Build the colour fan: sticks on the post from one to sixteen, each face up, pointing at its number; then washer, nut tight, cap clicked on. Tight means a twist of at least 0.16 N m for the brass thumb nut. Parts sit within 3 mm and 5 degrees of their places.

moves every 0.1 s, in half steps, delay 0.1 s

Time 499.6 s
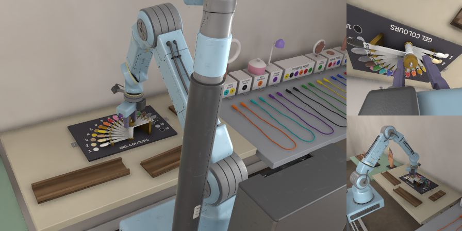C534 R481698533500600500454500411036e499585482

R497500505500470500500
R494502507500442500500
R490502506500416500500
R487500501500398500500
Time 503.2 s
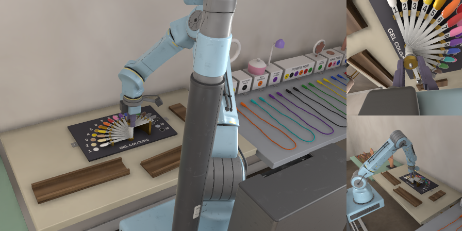C534 R481698527500600500468500595025e531589500

R487500503500612500500e463488482
R489500506500610500500e465490484
R488500508502610500500e465492482
R490500508500610500500e465494482
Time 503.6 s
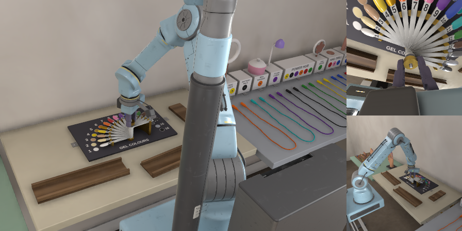C534 R478698528500600500549500587025e524586496

R492500510500612502500e465494482
R495500511500610500500e467494482
R497500512500610502500
R499500512500608502500
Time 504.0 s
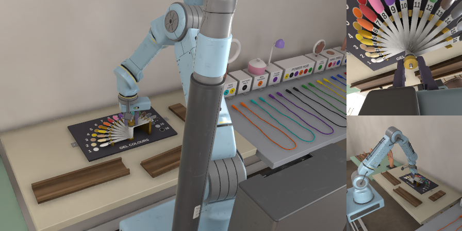C534 R477698530501600499598499522025e516585493

R502500511500608500500
R504500509500610500500
R506500510500612502500
R508500508500610502500
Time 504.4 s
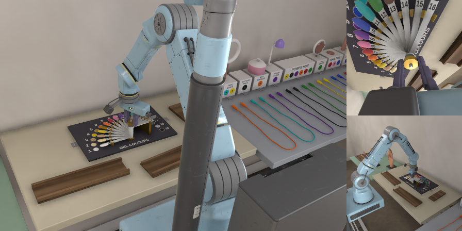C534 R477698532500600500582499443025e509585489

R509500504500610502500e477498485
R510500502500610500500e477498485
R510500500500610500500e473500482
R511500498500610502500
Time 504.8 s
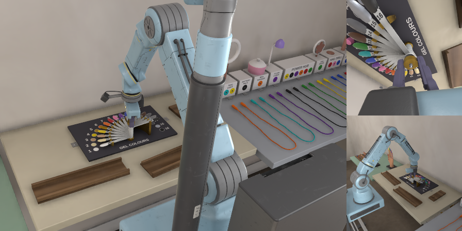C534 R479698534500600500512500401025e503585485

R511500496500612502500
R510500494500610502500
R508500492500608502500
R506500491500592502500
